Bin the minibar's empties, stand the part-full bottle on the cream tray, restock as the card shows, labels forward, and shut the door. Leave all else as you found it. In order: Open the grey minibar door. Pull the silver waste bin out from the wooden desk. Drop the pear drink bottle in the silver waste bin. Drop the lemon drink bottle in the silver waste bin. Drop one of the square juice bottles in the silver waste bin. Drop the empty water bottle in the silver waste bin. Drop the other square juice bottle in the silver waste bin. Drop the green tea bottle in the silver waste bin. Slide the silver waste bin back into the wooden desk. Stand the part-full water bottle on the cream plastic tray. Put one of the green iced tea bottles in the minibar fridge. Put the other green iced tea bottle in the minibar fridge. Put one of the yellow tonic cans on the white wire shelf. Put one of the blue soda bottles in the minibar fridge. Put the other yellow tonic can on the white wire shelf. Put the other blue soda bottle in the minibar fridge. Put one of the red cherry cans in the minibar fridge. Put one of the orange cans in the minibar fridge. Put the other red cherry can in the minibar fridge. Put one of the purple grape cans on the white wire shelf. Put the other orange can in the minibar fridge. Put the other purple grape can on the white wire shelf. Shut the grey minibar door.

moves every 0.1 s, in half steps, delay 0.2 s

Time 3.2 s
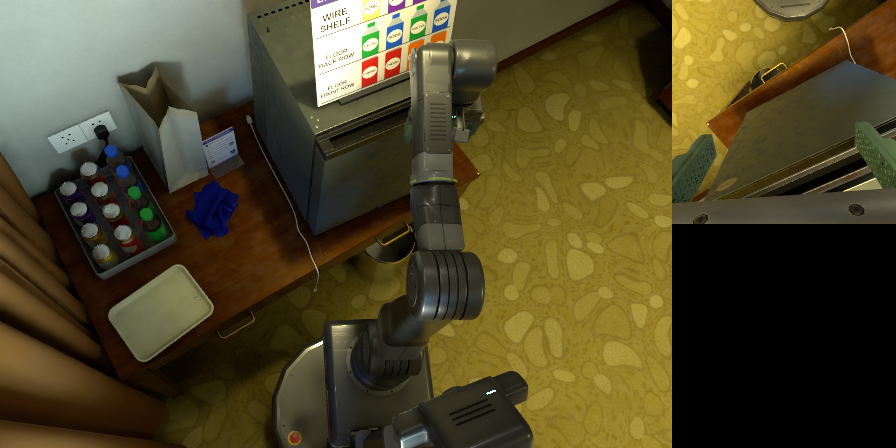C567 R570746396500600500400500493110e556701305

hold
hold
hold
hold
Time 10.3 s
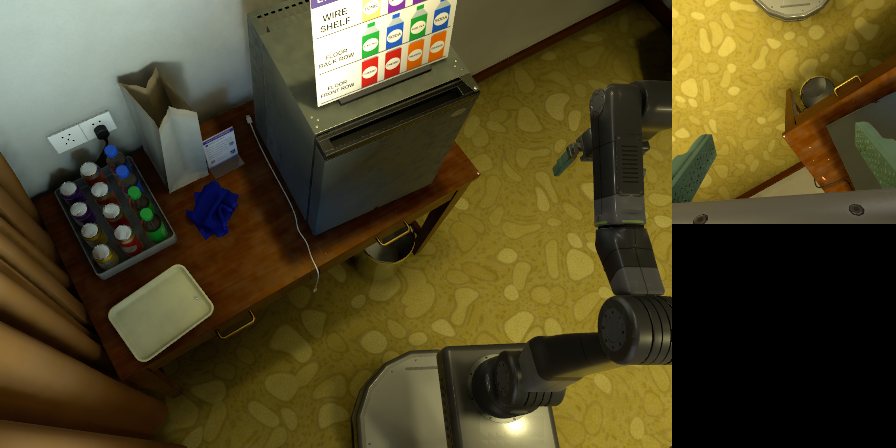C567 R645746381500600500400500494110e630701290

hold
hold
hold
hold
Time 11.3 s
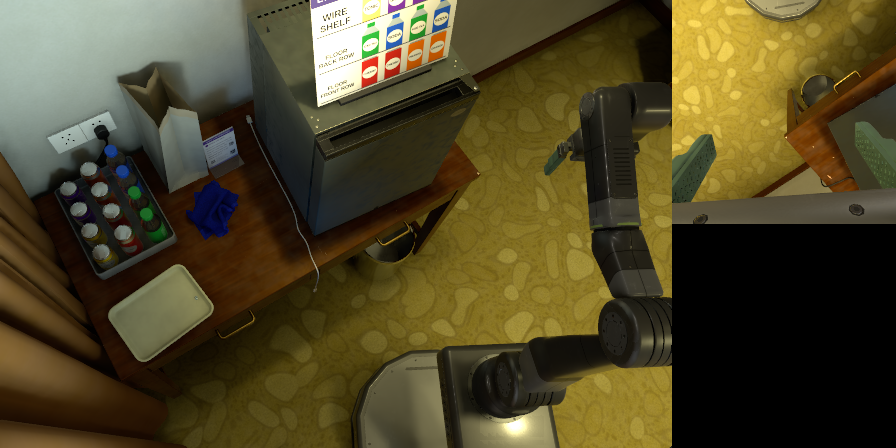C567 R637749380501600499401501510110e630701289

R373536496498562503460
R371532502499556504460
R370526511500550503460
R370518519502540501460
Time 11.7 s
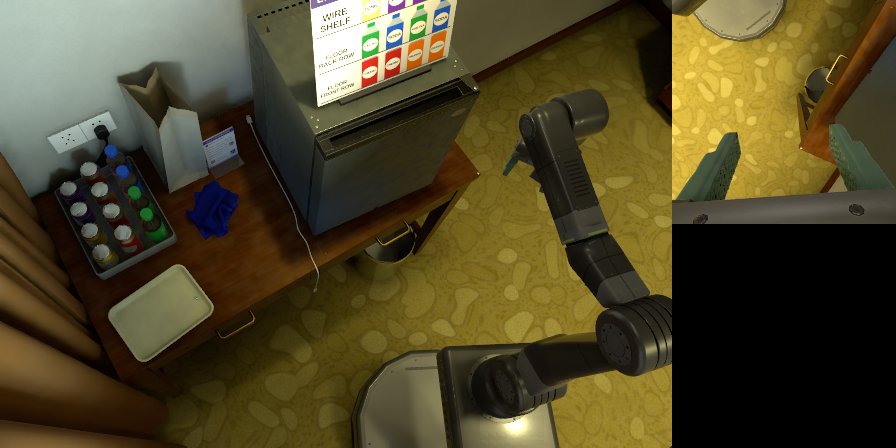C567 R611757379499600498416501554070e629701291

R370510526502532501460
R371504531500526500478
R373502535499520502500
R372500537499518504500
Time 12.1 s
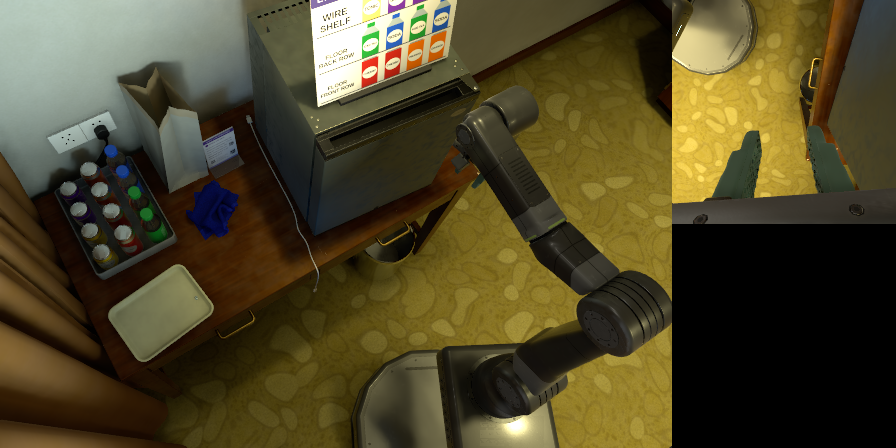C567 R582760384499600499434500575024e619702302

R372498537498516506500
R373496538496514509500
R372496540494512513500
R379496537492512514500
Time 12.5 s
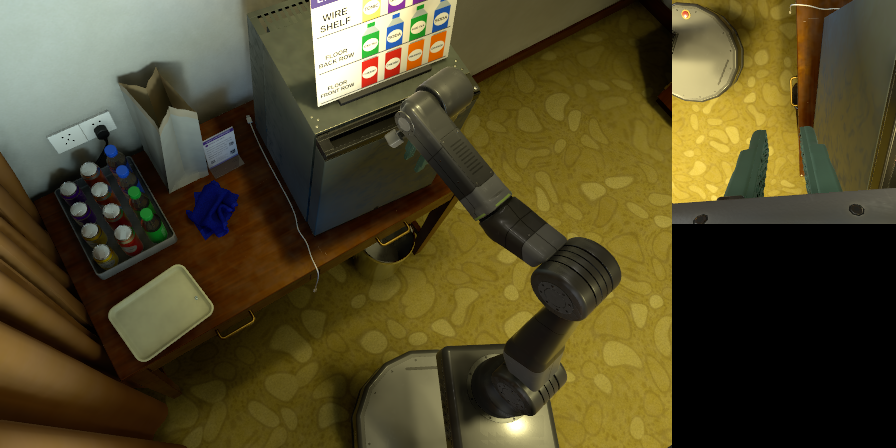C567 R554760391497600497445501583024e603708316

R390496535492510514500
R417496527495508511500
R444496517497506508500
R474496506
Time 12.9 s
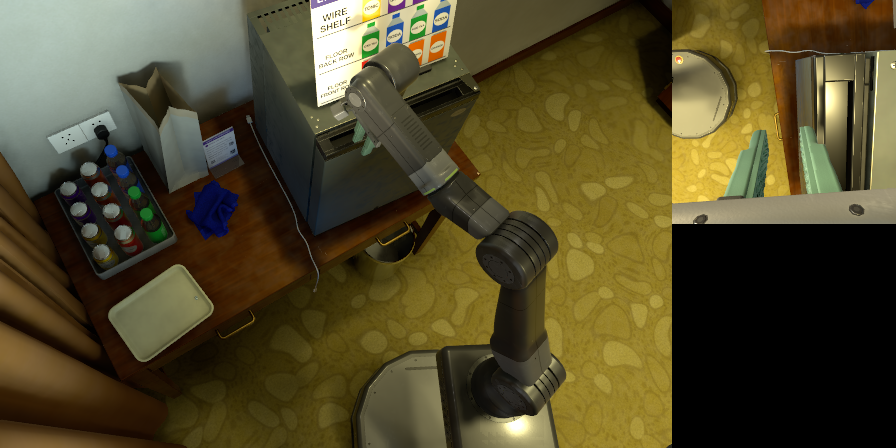C567 R529760400488599492452501588024e587719330

R494498501500500503500
hold
hold
hold
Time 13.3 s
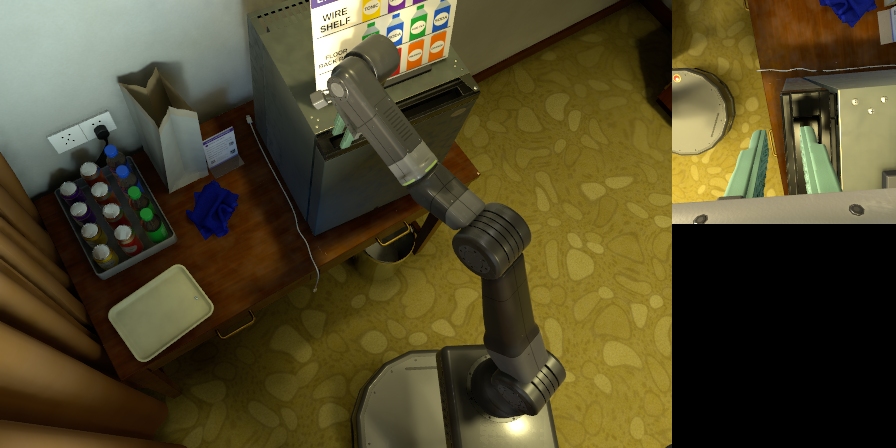C567 R523760401485599492454500589024e585722332

R504498498
R512502504
R526512511
R538522519
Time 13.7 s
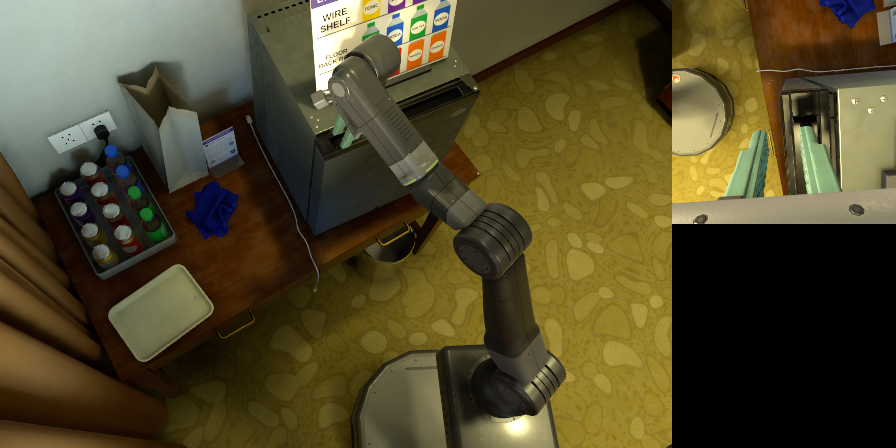C567 R524760402485599492454500589024e585722332

R543530523
R536534518502502501500
R523536509
R513534502
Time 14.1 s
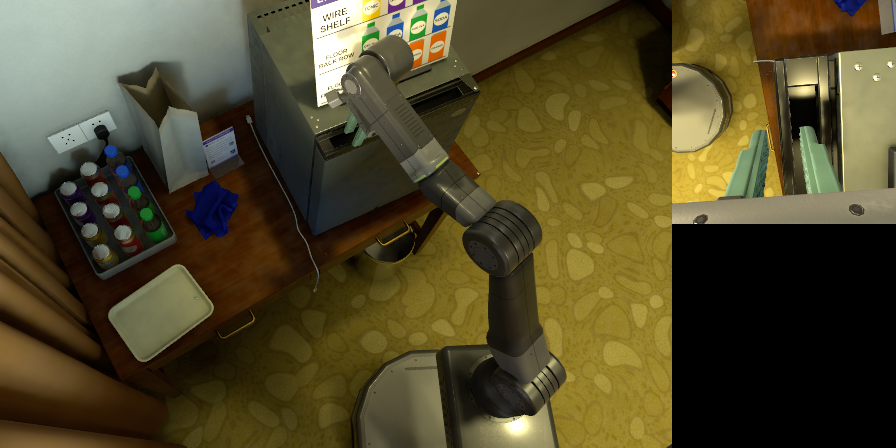C567 R532767407484598492454500589024e590720332

R506532499
R503522500
hold
hold
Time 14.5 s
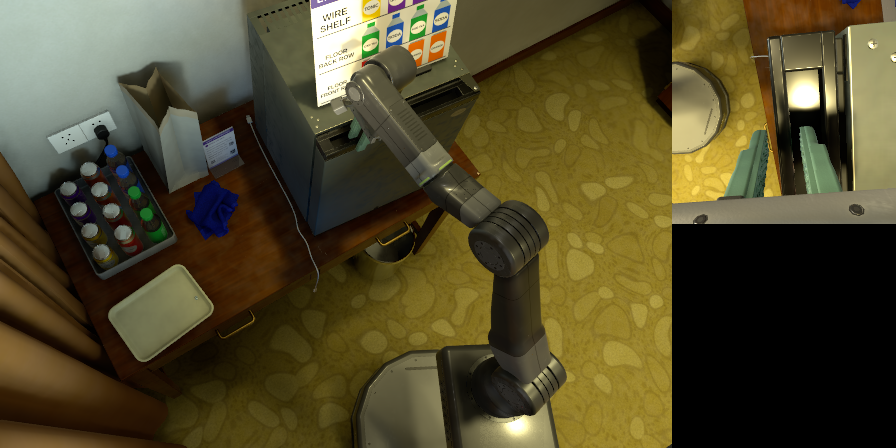C567 R533773407484598492454500589024e591719332

R502498497
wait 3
R505496496
hold
hold
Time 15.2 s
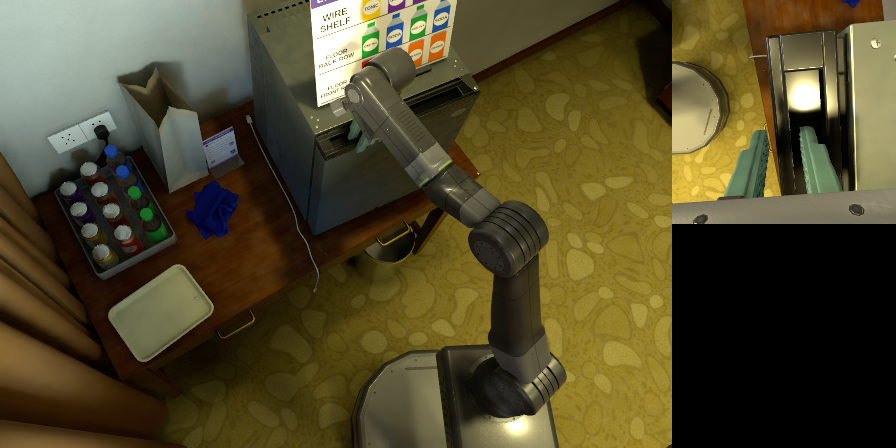C567 R533774407484598493454500589024e591719332

hold
R506498492498498499500
R508500486498496499500
R509500484500494500500
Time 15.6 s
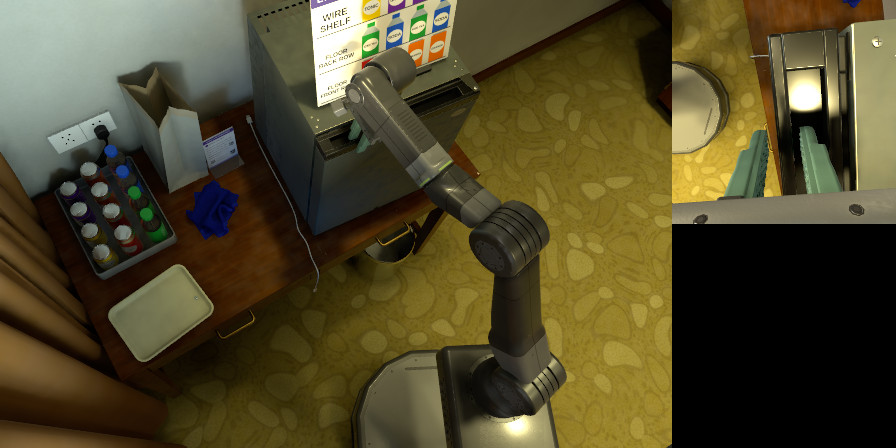C567 R533773407485599492454500589024e591719332

R511498484500492500500
R520498472500490500500
R532498454498484499500
R560498425498472496500
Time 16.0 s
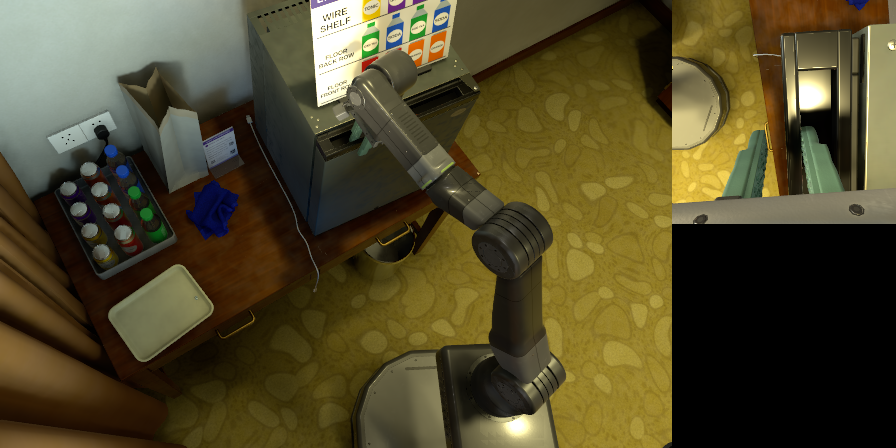C567 R534774405484598492450499586028e593716329

R580496410501460496500
R593498413502454497500
R601502419501452498500
R613500426502450497500
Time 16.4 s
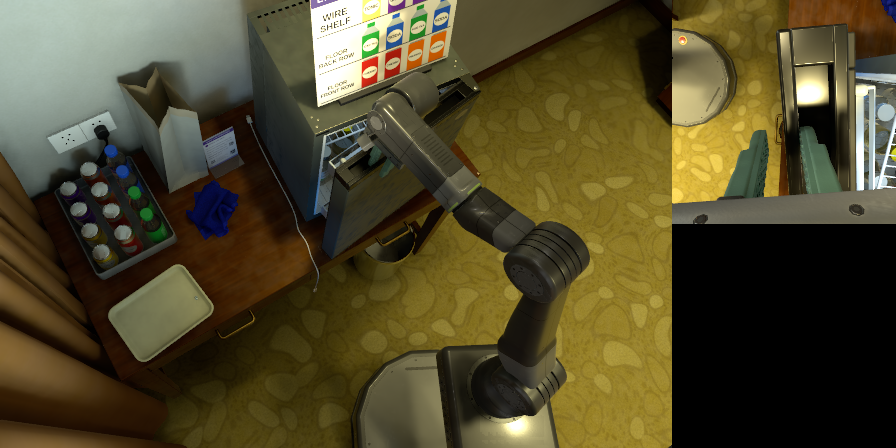C567 R550774388489599490429499570024e605708315

R620498433502450497500
R625498444502450497500
R630498457502450497500
R633498471504450498500
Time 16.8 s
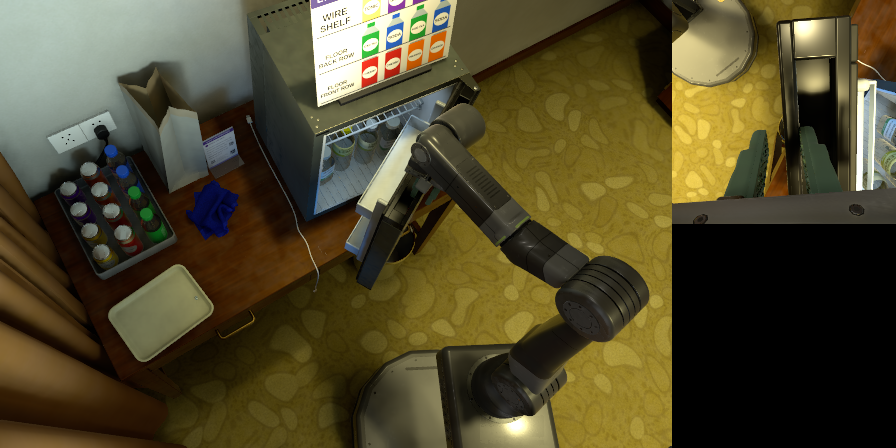C567 R575774373495599489408499539024e621702299

R635498482503450500500
R637498496503448500500
R637498510504448498500
R634500525504450498500
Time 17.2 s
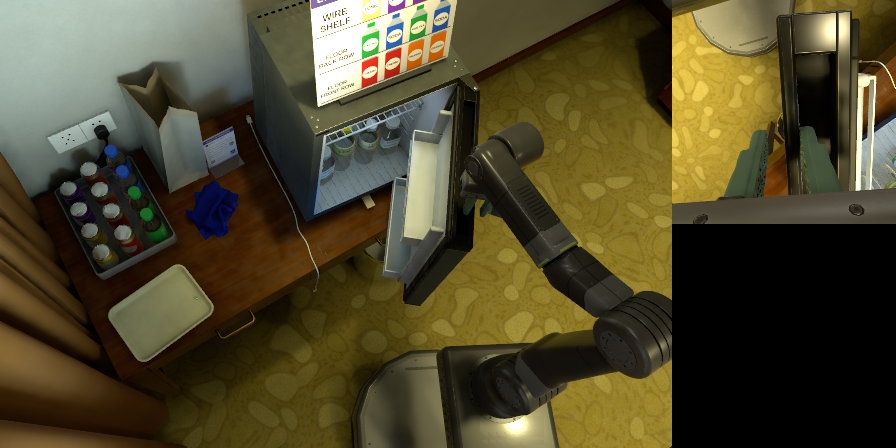C567 R603774369499600490400499502024e630701287

R631500536504450498500
R626500550504448501500
R623500562504448501500
R616500574504448501500
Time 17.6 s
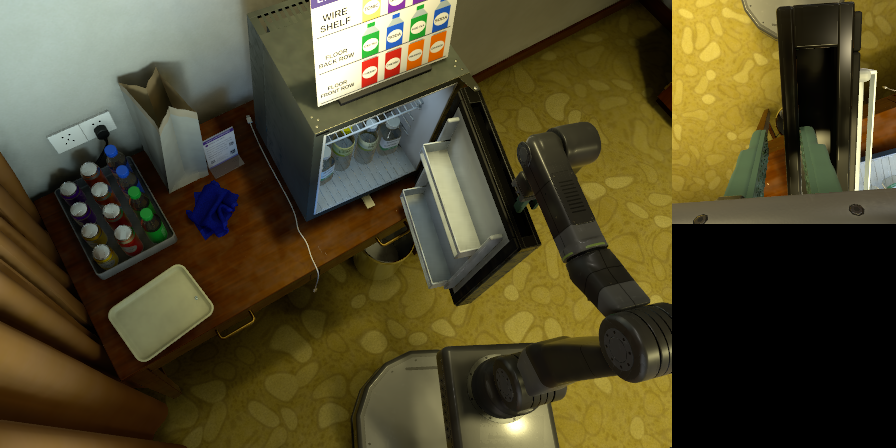C567 R631774375501600493407499464024e630701288

R611500585504448501500
R600500597504448501500
R590500605504448501500
R580500610504448501500
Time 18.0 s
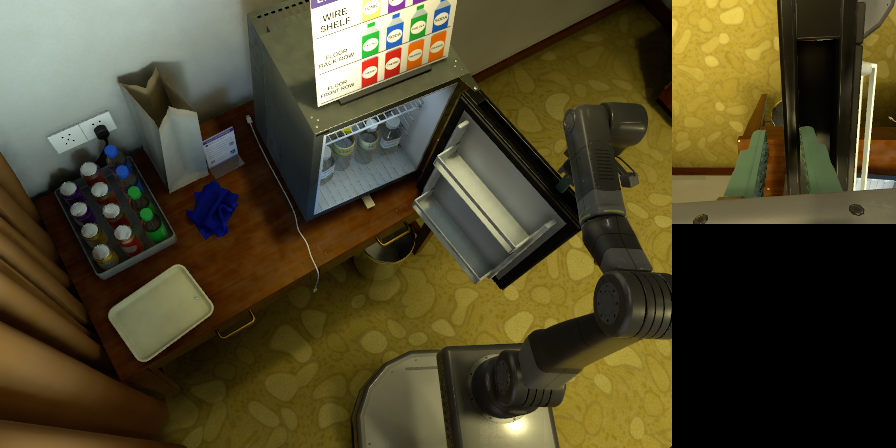C567 R655774392501600496428498431024e632702306

R567500610504450501500
R549500593504460501500
R534500570502470501500
R520498551502478501500
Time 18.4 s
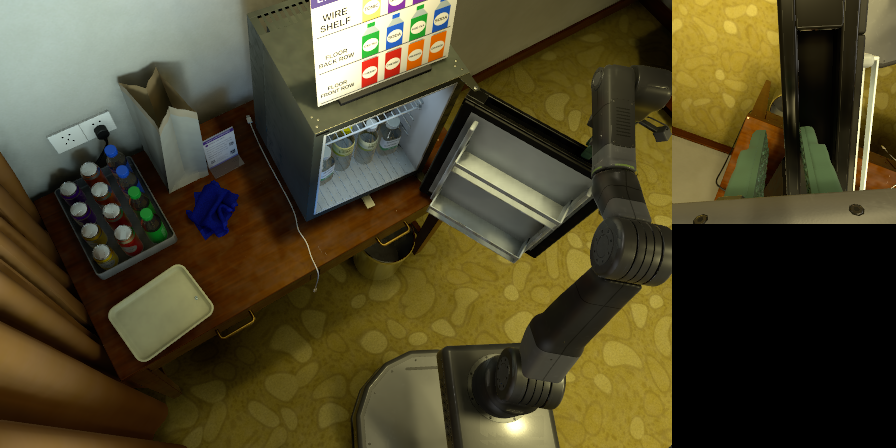C567 R669775415500600499456499410024e637709328

R512492538502484501500
R506470519
R500448503
R497442493
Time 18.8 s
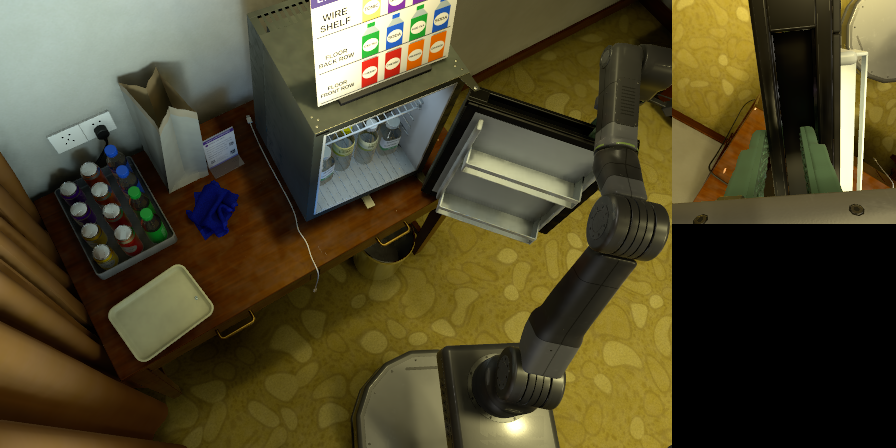C567 R673772423499600499468499405024e640714337

R496450492
R498470496
hold
hold
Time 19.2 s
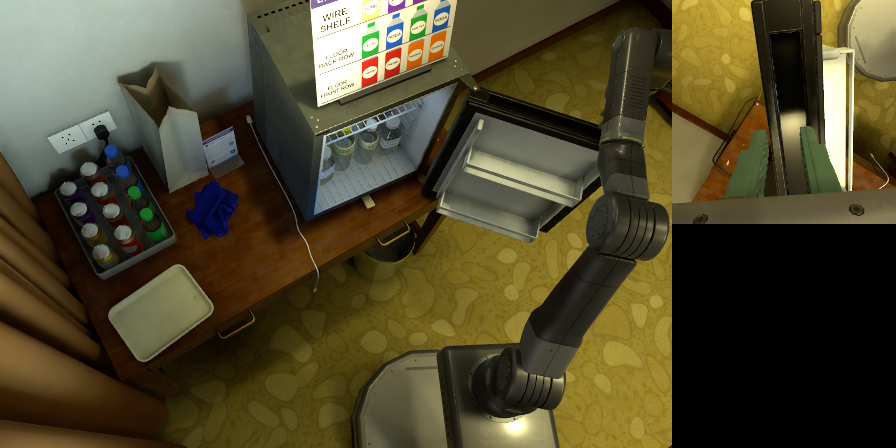C567 R673762423500600499468499405024e640713337

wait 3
R497498498
R495498497
hold
hold
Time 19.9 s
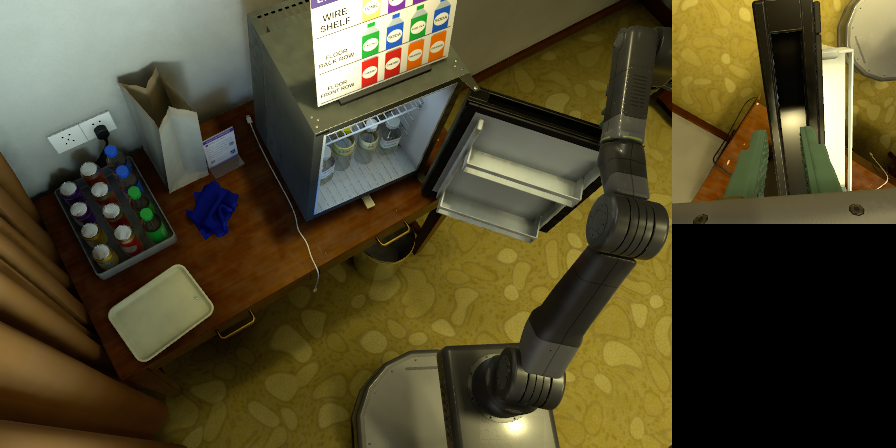C567 R673762423500600499468499405024e640713337

hold
R486502471501516498519
R473504442501534498500
R458502407502548501500
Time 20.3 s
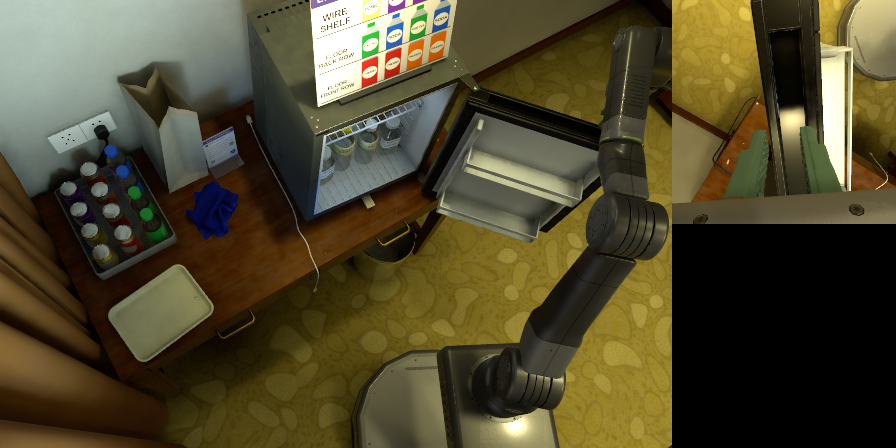C567 R671763421500600499463499407024e639712334

R449508391502560501500
R443514382500566500500
R442522384499566502500
R440544394500564503500
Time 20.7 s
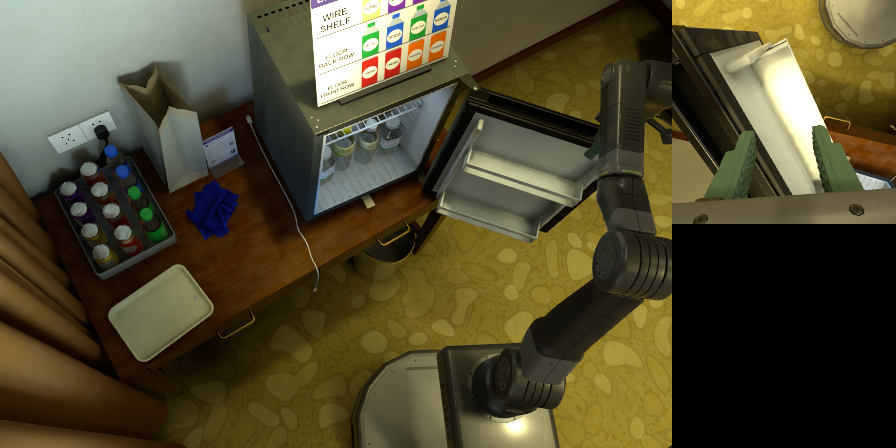C567 R661765399500600501428501430043e633703310

R438568410500560500500
R439592438500548500500
R443610463499538502500
R452620486499528502500
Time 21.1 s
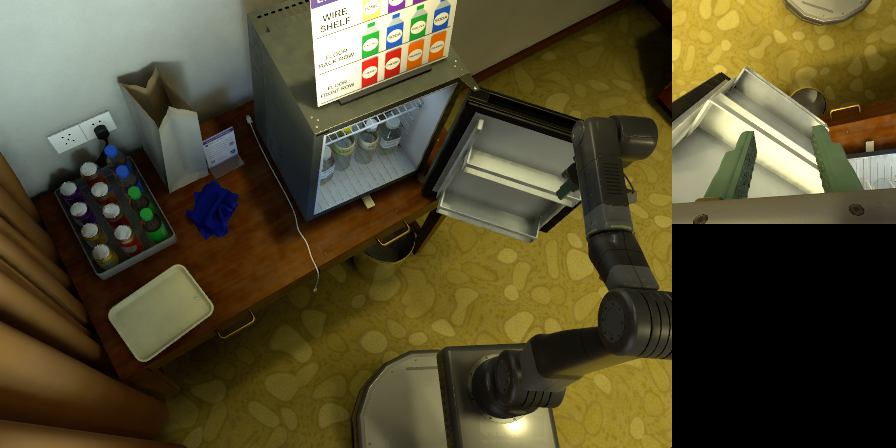C567 R648779380500600502406501467043e630701291

R457624499497518500500
R458626507497514500500
R460626511500512500500
R461624514502510501500
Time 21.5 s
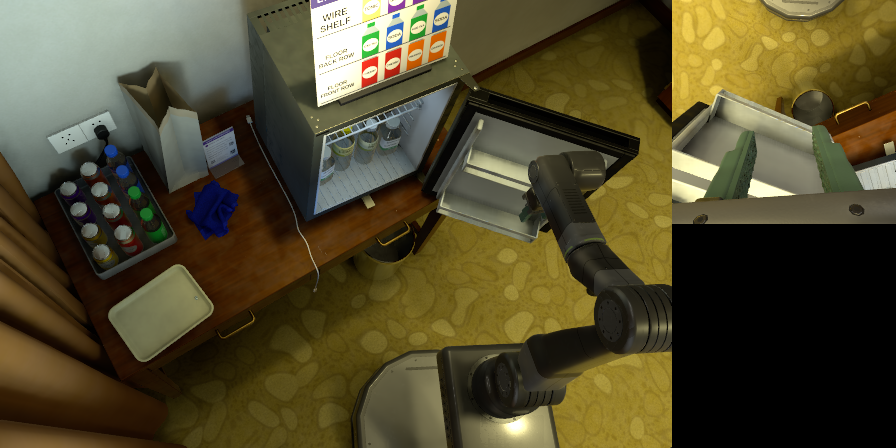C567 R638806379500600500401500483043e629701299

R461624514500510500500
R462620512500510500500
R465610512500508500500
R474582509502506501500
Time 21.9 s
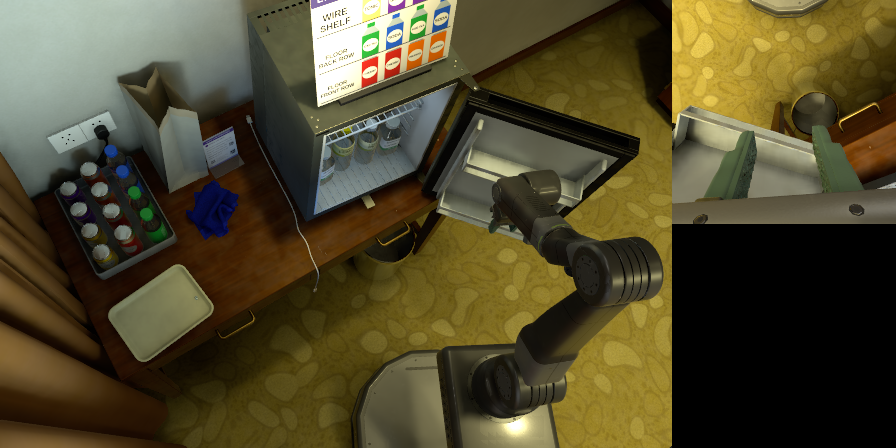C567 R629833382500600500400500491043e624706320

R483556503502506501500
R492526501
hold
R501498498
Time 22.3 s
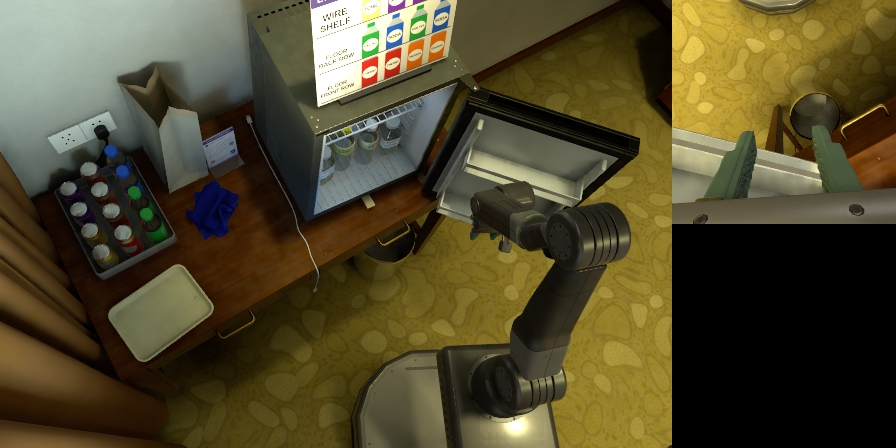C567 R625847383500600500400500495043e620711332

hold
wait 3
R502498501
hold
R501500498
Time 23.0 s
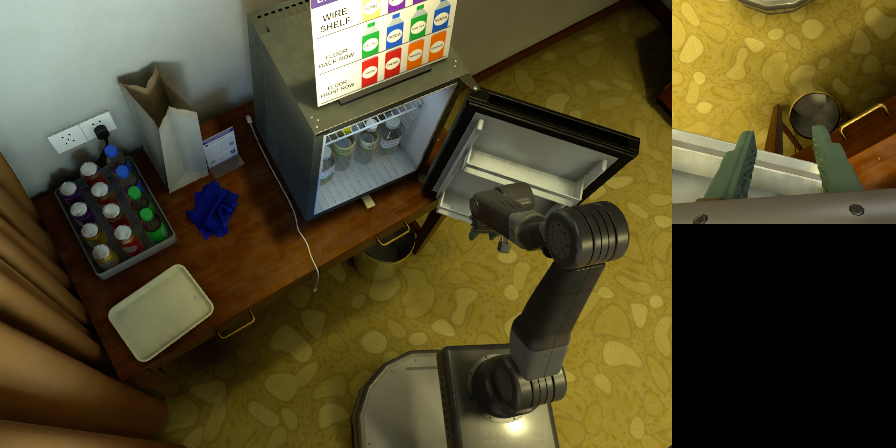C567 R625846383500600500400500495043e620711332

hold
hold
R501500498
R501506498e500508500
R501516498e500518500
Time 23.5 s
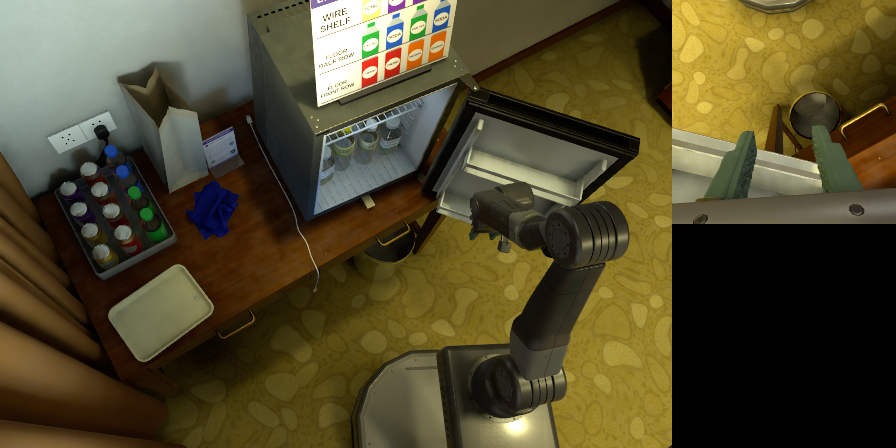C567 R626847383500600500400500495043e620711332

R500526500e500528500
R500534500e500536500
R500540497e499542502
R500548497e498544506
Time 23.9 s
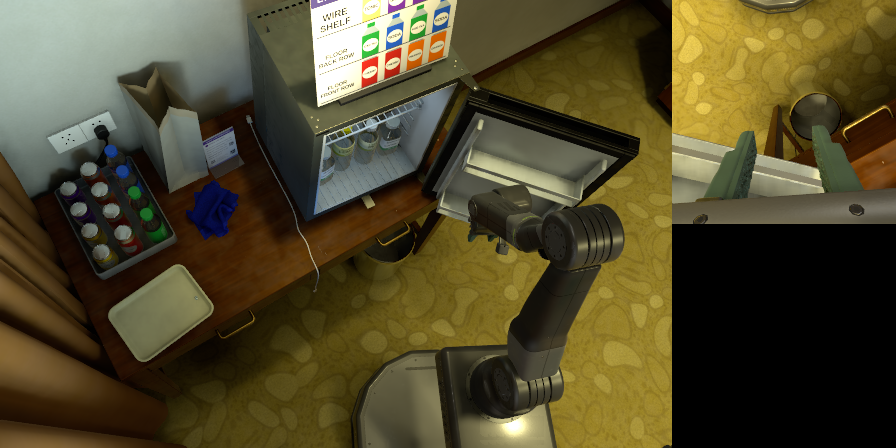C567 R626852384500600500400500495043e620717332

R501550498e499546509
R501544498e500544503
R501540498e500542500
R500538497e501540498
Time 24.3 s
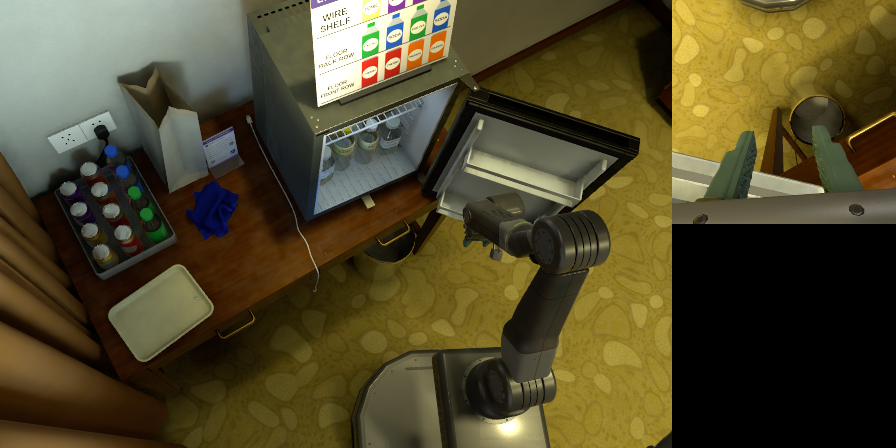C567 R626863384500600500400500495043e620726333

R500538497e500540500
R501536498e500540500
R500540500e500540503
R500540500e499540502
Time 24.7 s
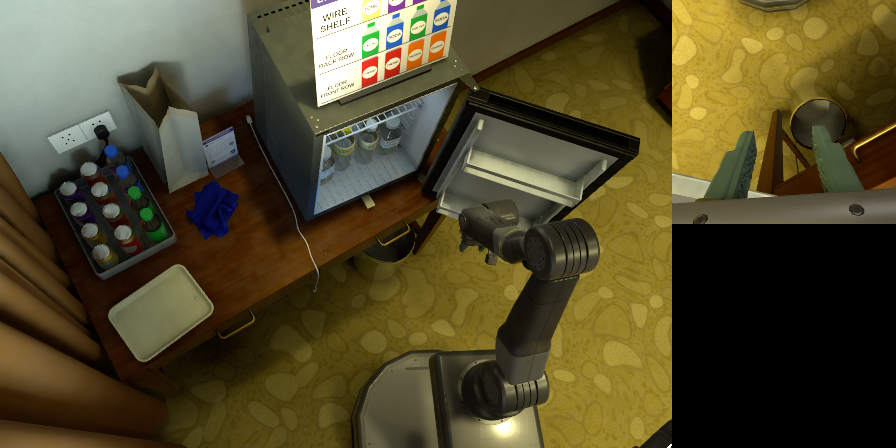C567 R626871383500600500400500495043e620735333

R500538497e501540498
R501538498e500540500
R501536498e501538498
R501538498e500540500
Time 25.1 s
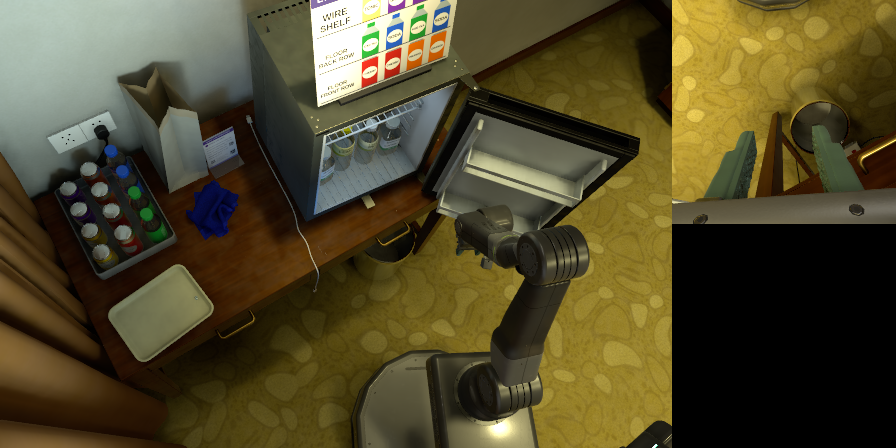C567 R626880383500600500400500495043e620744334

R500538497e500540500
R500536497e500540500
R500538500e500540500
R500540500e500542500
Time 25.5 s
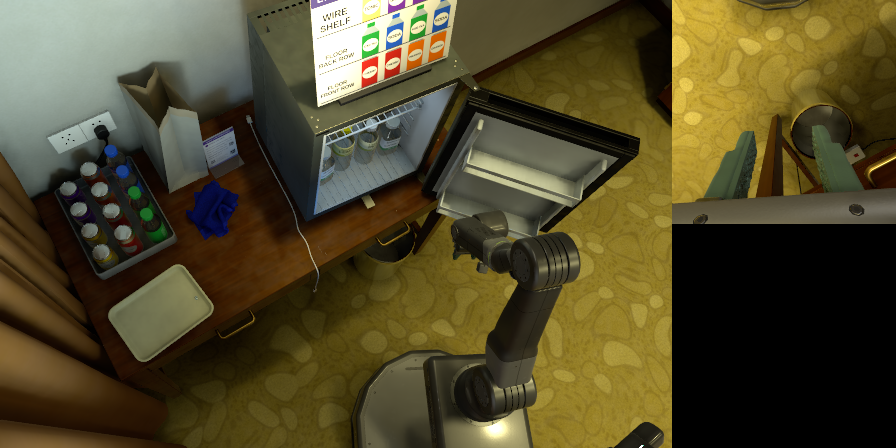C567 R625889383500600500400500495043e620752333

R501540498e500542500
R501538498e500540500
R501536498e501540498
R500540500e500542500
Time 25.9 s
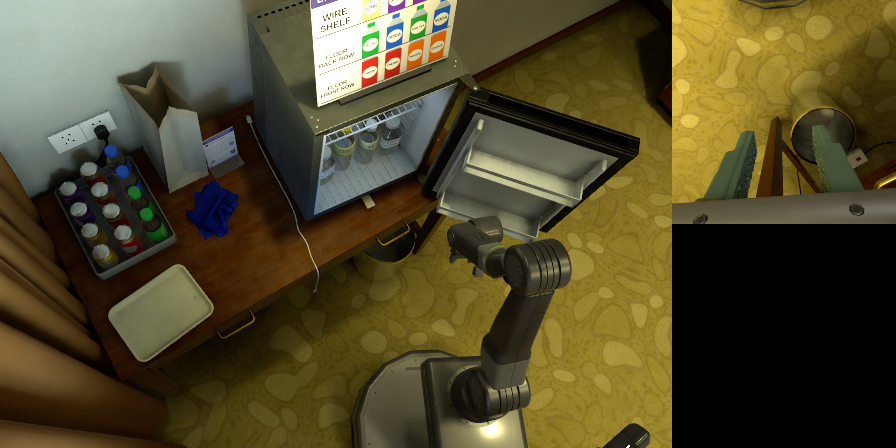C567 R626898383500600500400500495043e620761334

R498542499e500542500
R500540497e500542500
R501538498e501540498
R501534498e501538496
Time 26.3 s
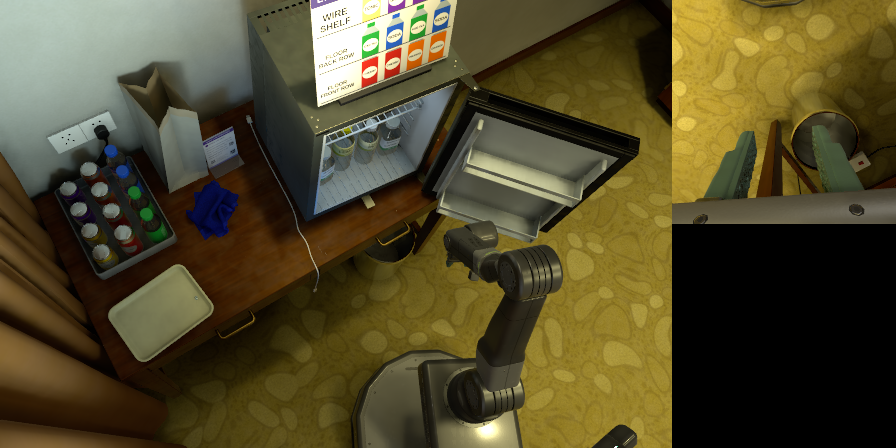C567 R625907383500600500400500495043e620770333

R500526500e502534490
R500516500e501522491
hold
hold
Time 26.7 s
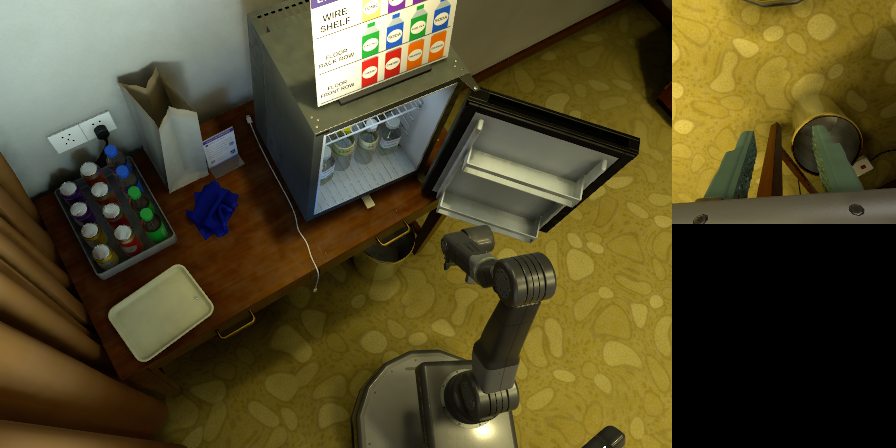C567 R626913384500600500400500495043e620777332

R507528490496488499500
R514558483490474500500
R522588476487460498500
R526608470483450496500
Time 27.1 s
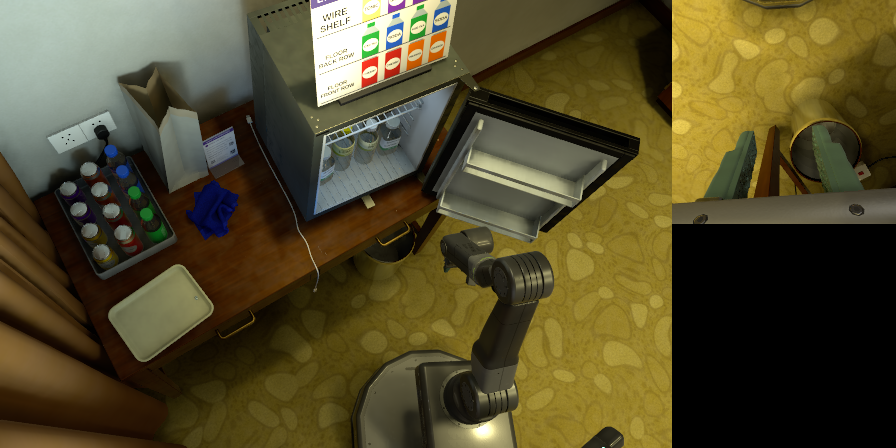C567 R627919382500600496401500486043e620780338

R529620469483446493500
R529624479484442491500
R520624499487438491500
R508622523491436491500
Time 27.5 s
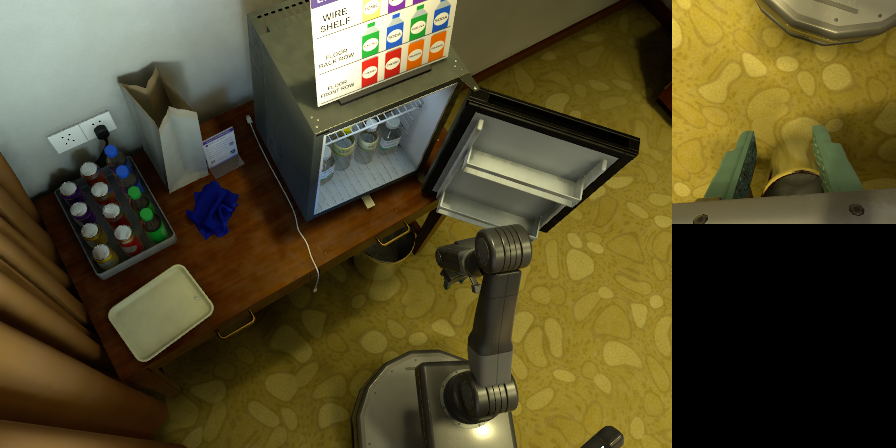C567 R633944376509599485415500448043e616798361

R497614547495438494500
R486606568498440496500
R476594586500442497500
R469586593501442498500
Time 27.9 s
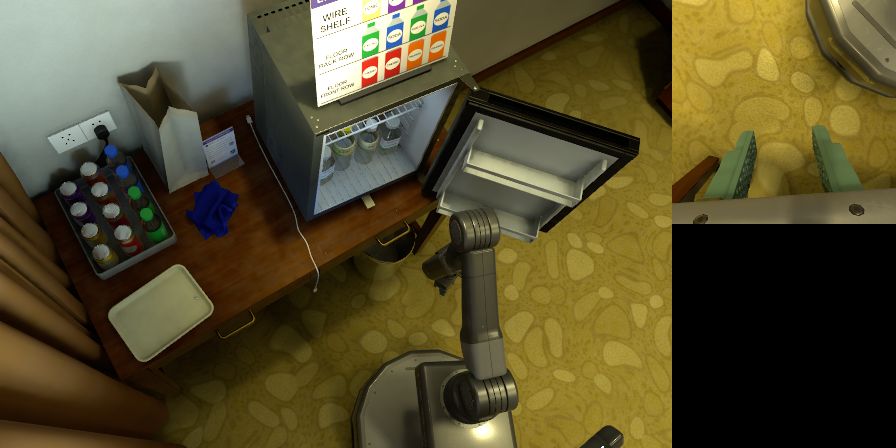C567 R633969386520597487448499415043e609823379

R463582594502442497500
R456584591502442494500
R449584586501440488500
R443582582503438485500
